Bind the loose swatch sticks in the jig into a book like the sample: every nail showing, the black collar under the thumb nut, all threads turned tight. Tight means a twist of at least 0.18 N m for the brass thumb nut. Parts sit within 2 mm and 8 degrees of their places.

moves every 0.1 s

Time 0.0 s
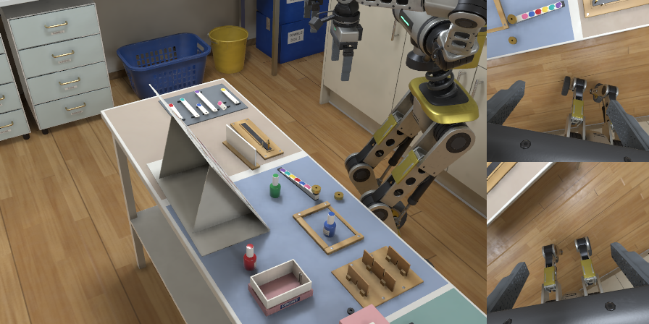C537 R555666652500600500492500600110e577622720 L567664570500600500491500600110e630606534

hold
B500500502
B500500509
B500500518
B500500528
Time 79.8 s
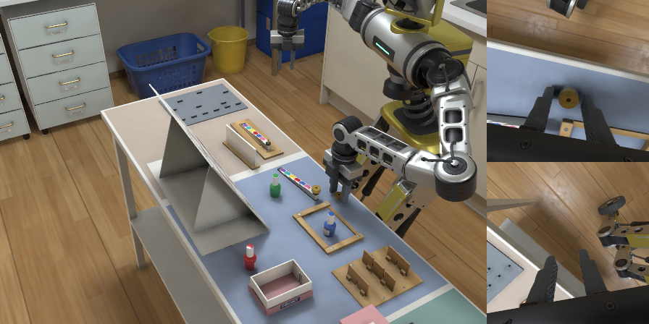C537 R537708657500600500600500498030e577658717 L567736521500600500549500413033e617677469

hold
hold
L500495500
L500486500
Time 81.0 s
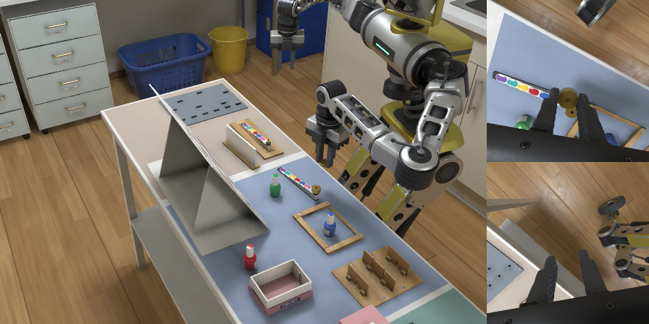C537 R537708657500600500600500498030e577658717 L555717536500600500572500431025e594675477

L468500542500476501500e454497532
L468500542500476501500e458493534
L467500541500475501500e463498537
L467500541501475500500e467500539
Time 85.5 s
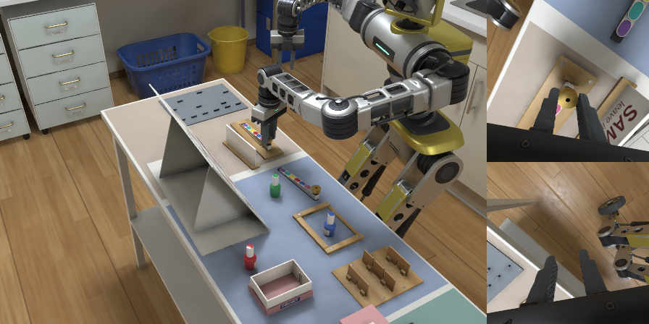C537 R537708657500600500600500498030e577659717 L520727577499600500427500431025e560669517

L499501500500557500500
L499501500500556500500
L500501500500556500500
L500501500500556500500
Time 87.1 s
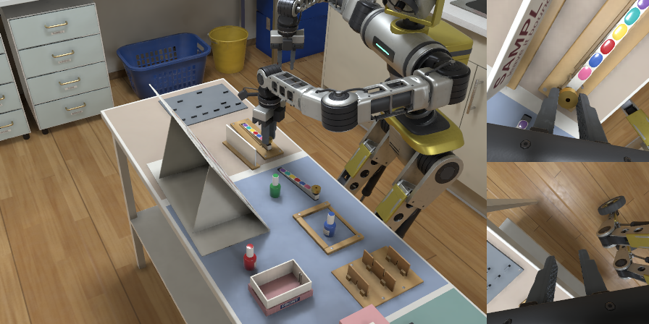C537 R537708657500600500600500498030e577659717 L520727577500600500558500582025e560664517

hold
L500501500500500500510
L500501500500500500508
L500501501500496500500
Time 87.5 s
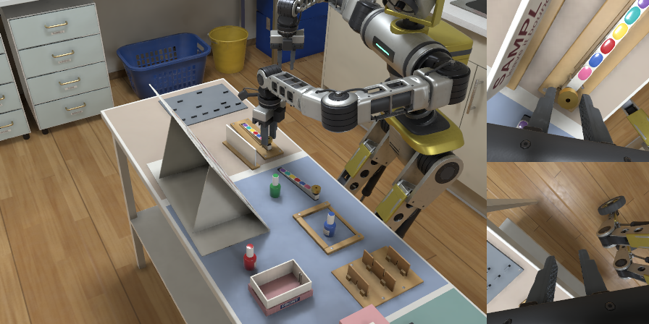C537 R537708657500600500600500498030e577659717 L520728577500600500557500582033e560664517

L500500501500476500500
L500500500500455500500
L499500500500445500500
L500500500500444500500
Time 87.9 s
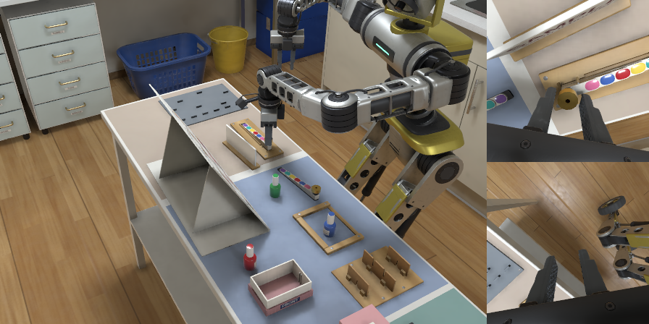C537 R537708657500600500600500498030e577659717 L520728577500600500495500600033e560665517

L500499500500444500500
L500499500500444500500
L500500500500444500500
L500500500500444500500
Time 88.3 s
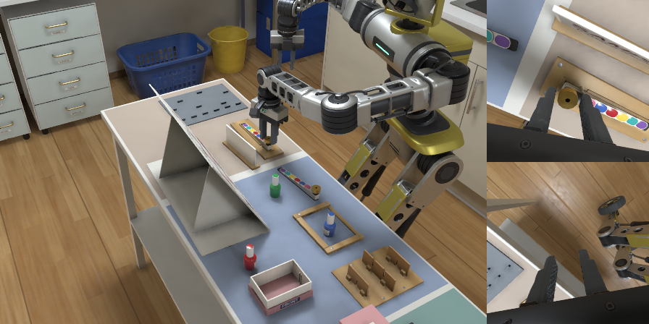C537 R537708657500600500600500498030e577659717 L520728577500600500422500563033e560666517

L500500500500443500500
L500500500500443500500
L500500500500444500500e501507500
L500500500500444500500
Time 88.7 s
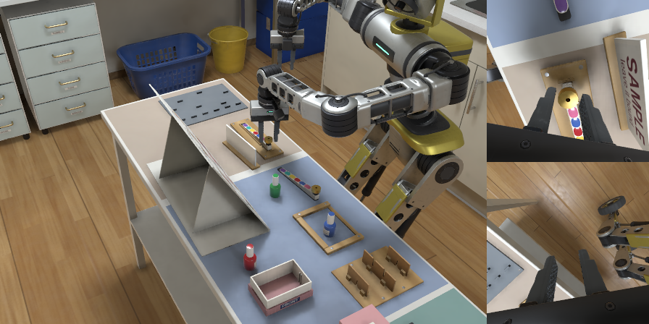C537 R537708657500600500600500498030e577659717 L520728577500600500401500484033e560668517

L500500499500444500500
L500500500500444500500
L500500500500444500500
L500500500500443500500
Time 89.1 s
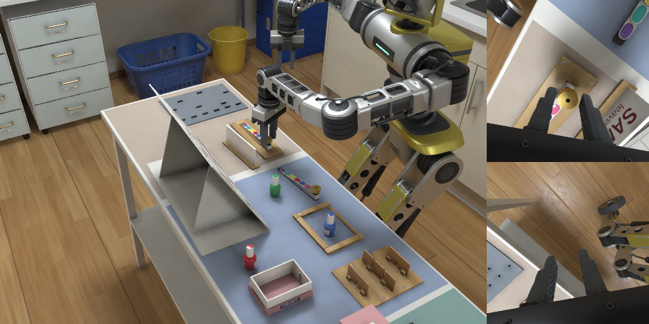C537 R537708657500600500600500498030e577659717 L520728577500600500447500415033e561670517

L500500500499443500500
L500500500499444500500
L500500500500444500500
L500500500500444500500
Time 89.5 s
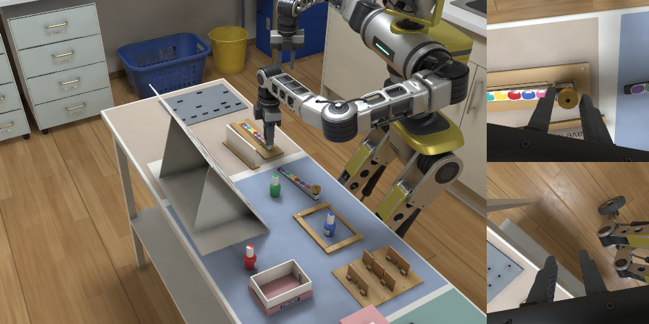C537 R537708657500600500600500498030e577659717 L520728577500600500528500404033e561672517

L500499500500444500500
L500500500500444500500
L500500500500443500500
L500500500500443500500
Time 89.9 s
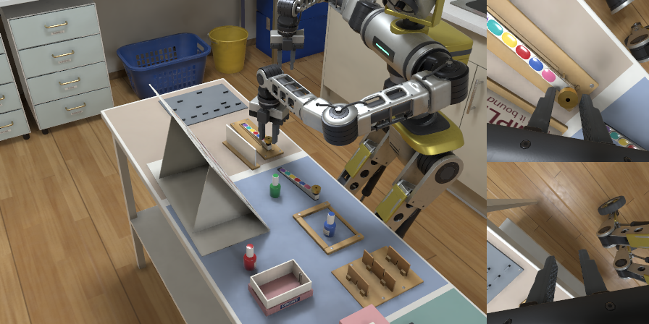C537 R537708657500600500600500498030e577659717 L520727577500600500591500458033e561674517

L500500500500444500500
L500500500500448500500e502510503
L500500500499467500500
hold
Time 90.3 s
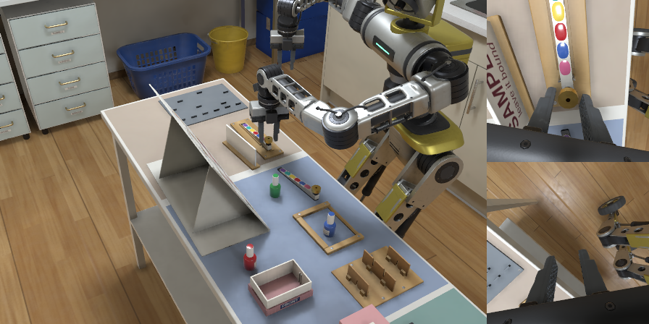C537 R537708657500600500600500498030e577658717 L520727577500600500598500517033e562677518

hold
hold
L500500500500500500493
hold
L500500500500500500493
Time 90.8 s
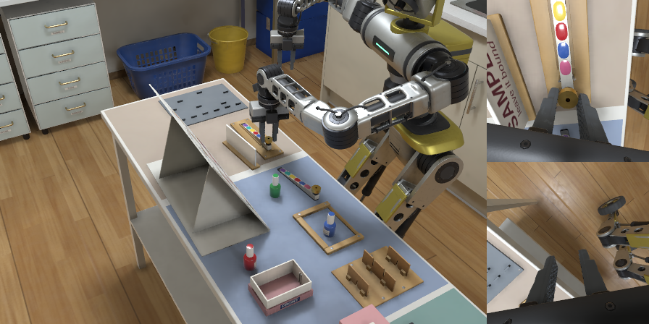C537 R537708657500600500600500498030e577658717 L520727577500600500598500518026e562677518

hold
L500500500500504500493
L500500500500524500500
L500500500500545500500
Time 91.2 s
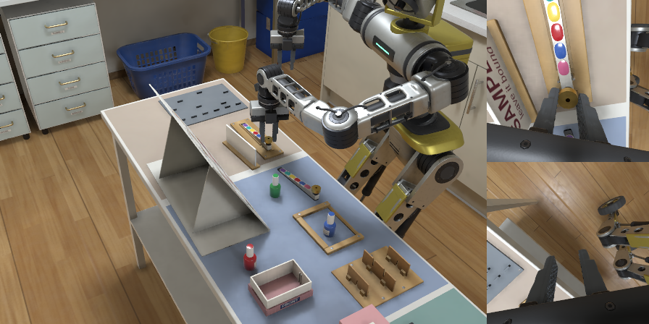C537 R537708657500600500600500498030e577658717 L520727577500600500600500503025e562677518

L500500500500554500500
L500500500500556500500
L500500500500556500500
L500500500500556499500
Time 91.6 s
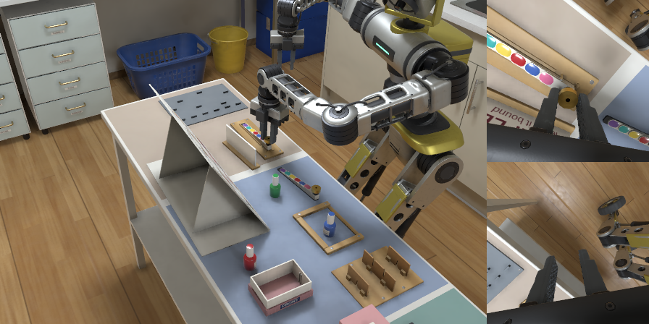C537 R537708657500600500600500498030e577658717 L520727577499600500570500428025e561674517

L500500500500556499500
L500500500500556500500
L500500500500557500500
L500500500500557500500
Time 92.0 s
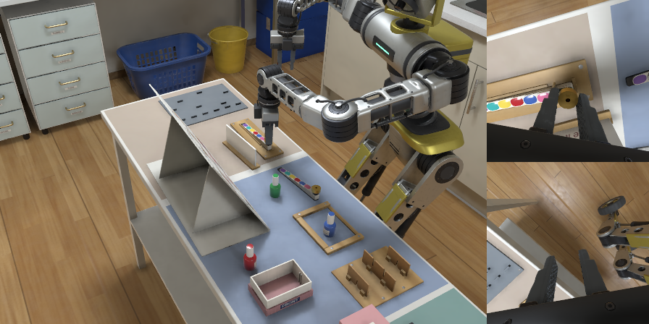C537 R537708657500600500600500498030e577658717 L520728577500600500492500400025e561671517

L500500500500556500500
L500500500500556500500
L500500500500556500500
L500500500500557500500
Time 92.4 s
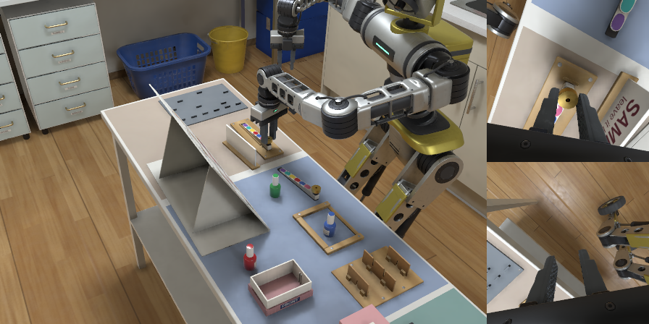C537 R537708657500600500600500498030e577658717 L520728577500600500421500439025e560669517

L500500500500557500500
L500500500500556500500
L500500500500556500500
L500500500500556500500
